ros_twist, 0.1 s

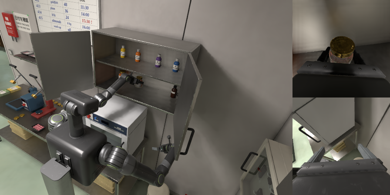R 606 -323 1105, 30 72 -62, 84 -50 -18, 110. L 886 62 1518, 87 -23 -42, -26 -97 0, 69. Camera -401 -579 2194, 79 34 -51, 45 -89 10

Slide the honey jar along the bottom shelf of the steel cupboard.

right_twist: {linear: {x: 0.000, y: 0.000, z: 0.000}, angular: {x: 0.00, y: 0.00, z: 0.00}}
right_gripper: {position: 0.110}
left_twist: {linear: {x: 0.007, y: 0.001, z: 0.063}, angular: {x: 0.00, y: 0.00, z: 0.00}}
left_gripper: {position: 0.059}
